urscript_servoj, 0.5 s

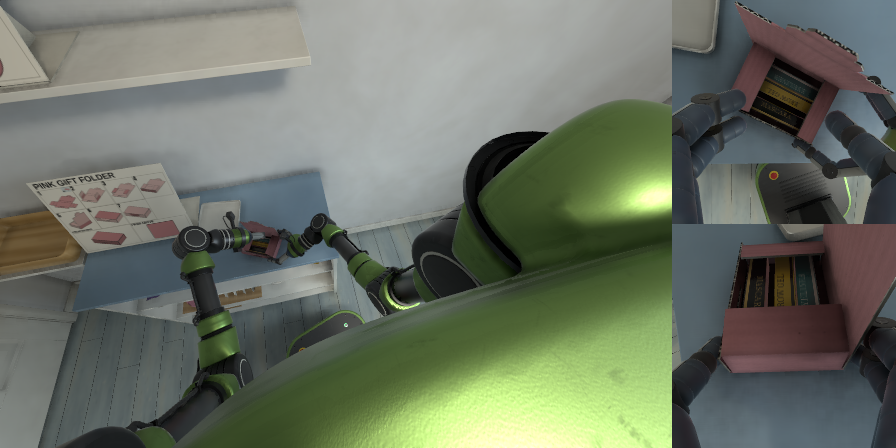R joints -5 1 73 66 -82 6, 511 0 21, 56 64 -53, 76 -65 3, 86, tips 0 -51 145, 12 52 147, -12 52 147. L joints -7 4 100 49 -92 76, 533 58 126, 34 -21 -92, -35 -93 9, 61, tips 0 41 146, 12 -37 147, -12 -37 147. Torso joints 707. Base. Camera 87 -32 893, 40 -23 -89, -51 -86 0
servoj([-0.0906, 0.0091, 1.2766, 1.1558, -1.4279, 0.1031]) # right
rq_move(81) # right
set_thumb([0.000, -0.051, 0.145]) # right
set_index([0.012, 0.052, 0.147]) # right
set_middle([-0.012, 0.052, 0.147]) # right
servoj([-0.1231, 0.0675, 1.7538, 0.8513, -1.6069, 1.3326]) # left
rq_move(131) # left
set_thumb([0.000, 0.041, 0.146]) # left
set_index([0.012, -0.037, 0.147]) # left
set_middle([-0.012, -0.037, 0.147]) # left
set_torso([0.707])
set_base([0.000, 0.000, 0.0000])

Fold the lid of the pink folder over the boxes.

servoj([-0.0913, 0.0110, 1.2711, 1.1565, -1.4258, 0.1032]) # right
rq_move(112) # right
set_thumb([0.000, -0.030, 0.144]) # right
set_index([0.012, 0.035, 0.147]) # right
set_middle([-0.012, 0.030, 0.146]) # right
servoj([-0.1743, 0.0737, 1.8878, 0.7467, -1.4680, 1.8552]) # left
rq_move(165) # left
set_thumb([0.000, 0.032, 0.146]) # left
set_index([0.012, -0.028, 0.147]) # left
set_middle([-0.012, -0.028, 0.147]) # left
set_base([0.000, 0.000, 0.0003])
